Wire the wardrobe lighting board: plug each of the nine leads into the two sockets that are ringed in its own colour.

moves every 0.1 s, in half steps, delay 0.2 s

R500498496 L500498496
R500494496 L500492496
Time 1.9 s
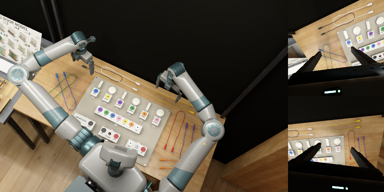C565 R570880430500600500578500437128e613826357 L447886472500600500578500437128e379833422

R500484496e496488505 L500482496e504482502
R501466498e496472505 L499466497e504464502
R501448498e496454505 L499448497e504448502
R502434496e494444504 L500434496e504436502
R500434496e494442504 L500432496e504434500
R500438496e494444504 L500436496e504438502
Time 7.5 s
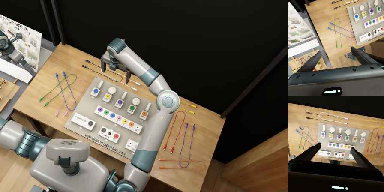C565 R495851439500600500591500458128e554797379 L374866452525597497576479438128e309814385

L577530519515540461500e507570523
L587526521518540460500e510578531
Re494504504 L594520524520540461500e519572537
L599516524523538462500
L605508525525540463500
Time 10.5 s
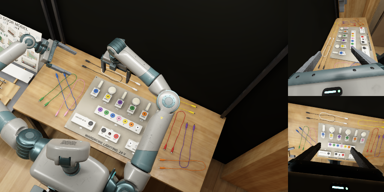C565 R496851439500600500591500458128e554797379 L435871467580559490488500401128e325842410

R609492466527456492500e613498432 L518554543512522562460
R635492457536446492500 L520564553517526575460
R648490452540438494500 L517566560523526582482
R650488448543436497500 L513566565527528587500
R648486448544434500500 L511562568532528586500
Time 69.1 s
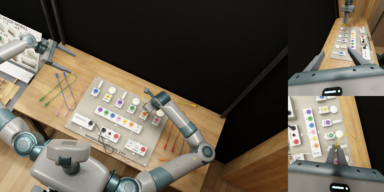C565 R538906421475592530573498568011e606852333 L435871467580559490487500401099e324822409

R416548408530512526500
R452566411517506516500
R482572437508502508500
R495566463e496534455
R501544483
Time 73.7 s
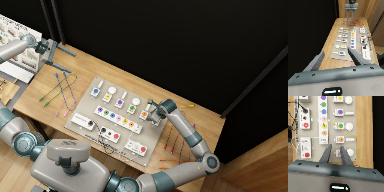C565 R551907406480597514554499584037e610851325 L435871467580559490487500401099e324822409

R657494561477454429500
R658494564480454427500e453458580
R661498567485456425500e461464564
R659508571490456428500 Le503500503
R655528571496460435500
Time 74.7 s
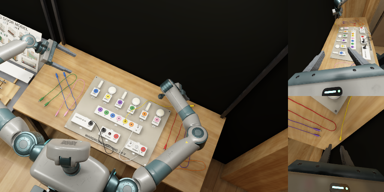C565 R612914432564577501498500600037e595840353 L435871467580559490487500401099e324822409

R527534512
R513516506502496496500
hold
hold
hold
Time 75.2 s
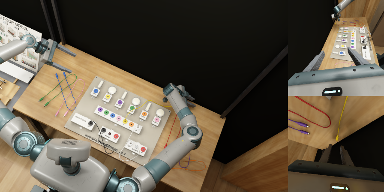C565 R622925438570571505492500600037e592848355 L435871467580559490487500401099e324822409

R500502496500500500489
R500518496
R500536496
R501552498503500499500
R501554498
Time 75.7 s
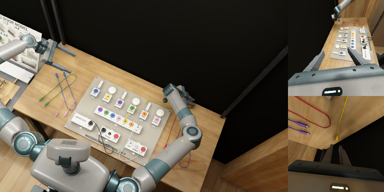C565 R622926438570571506492500600026e592848355 L435871467580559490487500401099e324822409

R502548496
R499534497
hold
R499506497500498500474
hold
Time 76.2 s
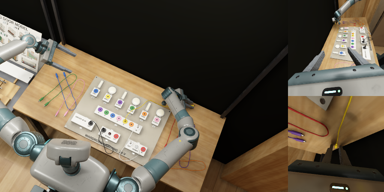C565 R622936438571570506492499600026e589855356 L435871467580559490487500401099e324822409

R500504500
hold
R502502501
R502486501
R502462501
R503420499
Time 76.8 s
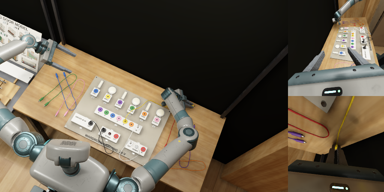C565 R622936437571570506491500600011e589855356 L435871467580559490487500401099e325822409

R501384494e524434491
R502356486500504504500e530416483
R506344472499506508500e535408476
R512344453498508514500 Le505498504
R519350434497510521500
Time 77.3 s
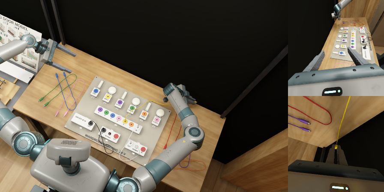C565 R622917437570571507491499600011e594845354 L435871467580559490487500401099e324822409

R523354418498514525500
R523358409499516528500
R519360408500516530500
R510362413501516533500
R478366431501518538500
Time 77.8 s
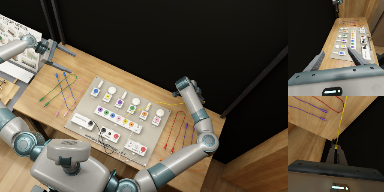C565 R625887423559581501499499600011e604827341 L435871467580559490487500401099e324822409

R438378457501520542500e496426489
R393410500503522543500e474426530
R361442537502520540500e456432559
R344472564503518537500e446460581
R342488574505516533500e444482587
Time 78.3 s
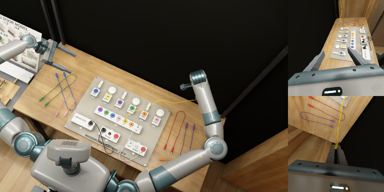C565 R616863414535594497513499599011e607813332 L435871467580559490487500401099e324822409

R341496578506516531500e441496588
R343498577507514529500e439506587
R343496577509514530500e437504582
R342496579509514528500
R342496579509516528500
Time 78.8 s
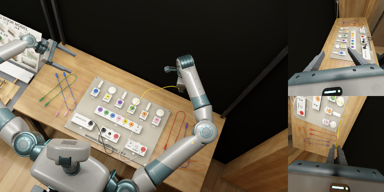C565 R583861430513599497524500597011e596808348 L435871467580559490487500401099e324822409

R342496581509516528500
R343496581511514529500e428516573
R346494580511514529500e425514570
R346494580513514530500e425516565
R344498580513516530500
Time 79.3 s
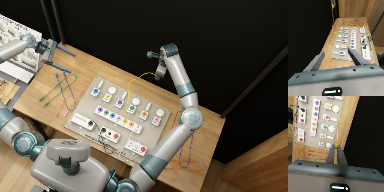C565 R551860447493600503534500594011e583810364 L435871467580559490487500401099e324822409

R346514576515516531500
R350534571515516531500
R367570559517516531500
R386600544518518532500
R410628519519518530500
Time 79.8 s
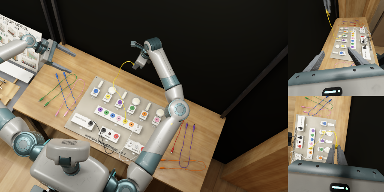C565 R519863464473596513545500590011e569815376 L434871467580559490487500401099e324822409

R433642494519518530500
R444638460519516530500e564632450
R447624426519516530500e577624429
R448598396520516529500e584608415
R449578379517514525500
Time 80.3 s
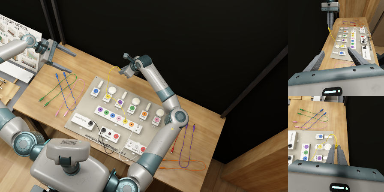C565 R502889466457585529556500583011e573838374 L435871467580559490487500401099e324822409

R451574393514510522500
R453580420511508516500
R455594454508506512500
R458598477505504509500
R463588490504502506500
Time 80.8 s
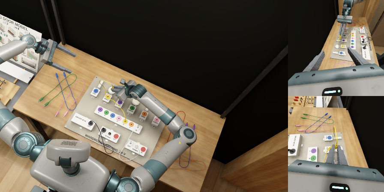C565 R491907446448574543563500578011e587859358 L435871467580559490487500401099e324822409

R472568494503502503500
R485542495
hold
hold
hold
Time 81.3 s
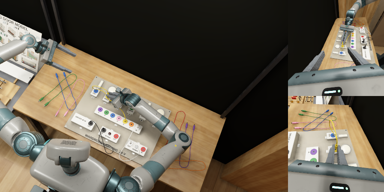C565 R485922445446571545565500576011e583872355 L435871467580559490487500401099e324822409

hold
R497504497
R493508497502500501500
R484510493
R476504489
R478500490
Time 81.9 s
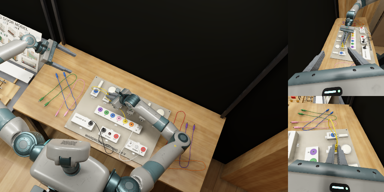C565 R484924445446571545565500576011e582873355 L435871467580559490487500401099e324822409

hold
R503498499
R514496502
R523496503e509486500
R524494504
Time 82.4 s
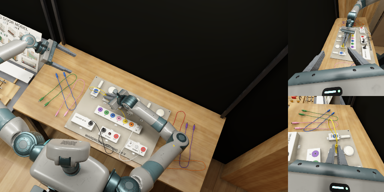C565 R481925444446571546565500576011e581875356 L435871467580559490487500401099e324822409

R519496502
hold
hold
hold
hold
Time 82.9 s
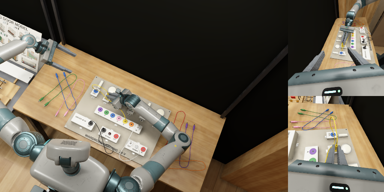C565 R485924445446571546565500576011e583873355 L435871467580559490487500401099e324822409

hold
hold
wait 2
R499506497
R499514497
R502520496
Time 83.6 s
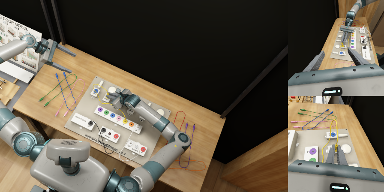C565 R485924445446571546565500576011e583873355 L435871467580559490487500401099e324822409

R502522496
R502528496
R502532496
R502532496
R502528496
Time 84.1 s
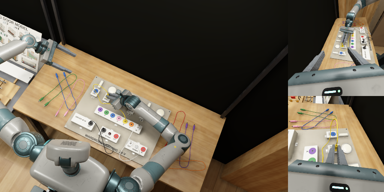C565 R485926445445569547565500576011e583875354 L435871466580559490487501401099e325822409

R501512498
R501498498
R501496498
hold
hold
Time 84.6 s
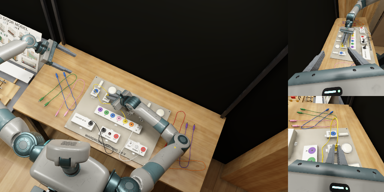C565 R485927445445569547564500576011e582875354 L435871467580559490487500401099e325822410

hold
R501496498500500500516
hold
hold
hold
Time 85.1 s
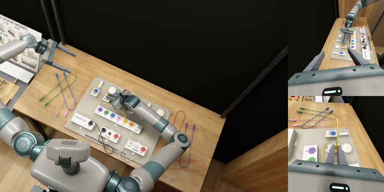C565 R485927445446571546565500576012e582875354 L435871467580559490487500401099e324822409

R506490492
R516478483
R530458472499502497500
R547436459497504497500
R564418450490512489500
R580408439477524477500
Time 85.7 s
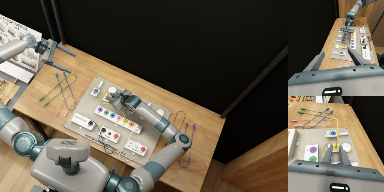C565 R487924443446571546565500576027e584873353 L435871467580559490487500401099e324822409

R594416430464536467510e533390515
R607438421454546462500e521386522
R619464410447552461500e516396518
R625484402443554461500
R630496396438554466500
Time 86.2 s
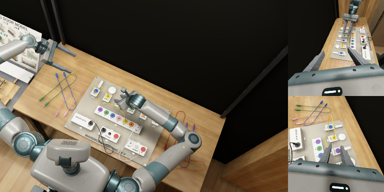C565 R503908431466585541577501564037e593856352 L435871467580559490487500401099e324822409

R627500392434554471500
R626500390432554476500
R621500390430554480500
R619496389430554486500
R615496389430554491500e523470473
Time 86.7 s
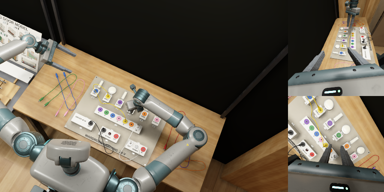C565 R528907411496600508595501530037e596843352 L435871467580559490487500401099e325822409

R611496388429554497500e525466469
R611500388429554501500e527460464
R610514391433550507500e529470458 Le503500503
R608536395441546509500e528490458
R601560405454538510500
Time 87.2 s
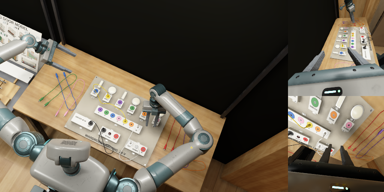C565 R551907389496592460600501491037e601837345 L435871467580559490487500401099e324822409

R589578419465528509500
R570582435478518505500
R552572453488510503500
R531550470493506501500
R516526483
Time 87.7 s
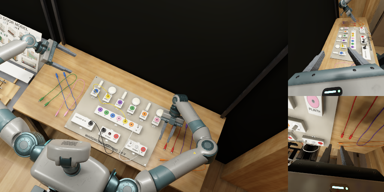C565 R571918371476573436594501465037e607840335 L435871467580559490487500401099e324823409

hold
hold
hold
R501520498502498501489
R501540498
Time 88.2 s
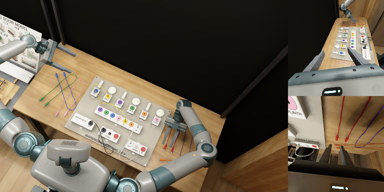C565 R575925367474571434593500463037e607844333 L435871467580559490487500401099e324823409

R499556497
R499556497
R499548497501500498500
R501534498
R499520497
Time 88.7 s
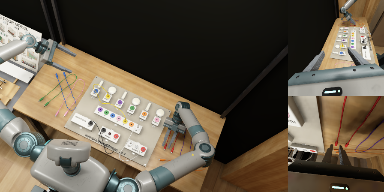C565 R575933367474571434593501463026e606849334 L435871467580559490487500401099e324823409

R499508497500500500474
hold
hold
hold
R502502496
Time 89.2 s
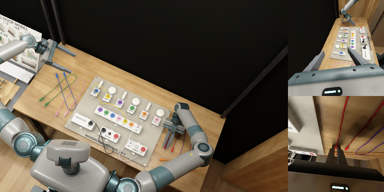C565 R575936367474571434593500463011e605851336 L435871467580559490487500401099e324823409

R502484496
R499460497503498499500
R492418499508492497500e516444489
R482382501513484495500
R469358506523472493500
R456356511532462492500
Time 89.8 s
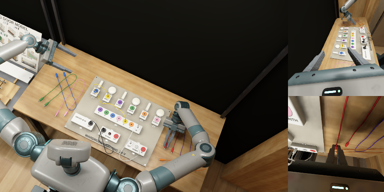C565 R575929367476573435594500466011e606848334 L435871467580559490487500401099e324823409

R440382522544450494500
R429416532552440497500
R421454539556434501500
R419478545559432504500e498476505
R415496548561432512500e501488498
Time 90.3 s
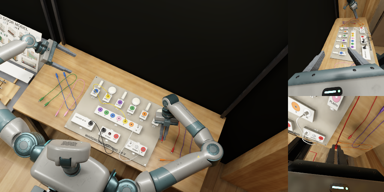C565 R564905372499589454600500497011e609831331 L435871467580559490487500401099e324823409

R411504548560432518500
R406510548557432523500
R405508547555432529500
R401508546553432534500
R397506544548432539500
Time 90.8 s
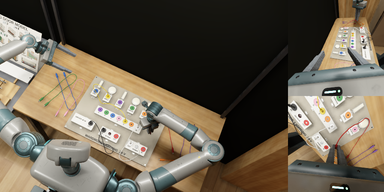C565 R546904382502600496589500545010e609828331 L435871467580559490487500401099e324823409

R397506540546432544500
R396504537542432549500e511560461
R393506529536432553500e508564466
R392506517532434556500e498566479
R390514491526436555500
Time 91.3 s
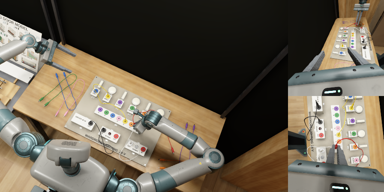C565 R524906391469593521557500582010e612838324 L435871467580559490487500401099e324823409

R394526464521442551500
R414550438513458539500
R440568427506476525500
R468576440
R487570461500496504500
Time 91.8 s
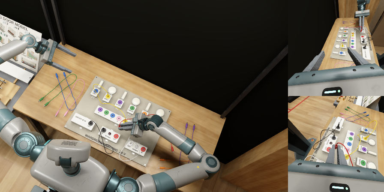C565 R503911386433573514520499598010e611853320 L435871467580559490487500401099e324823409

R496548481
hold
hold
hold
hold
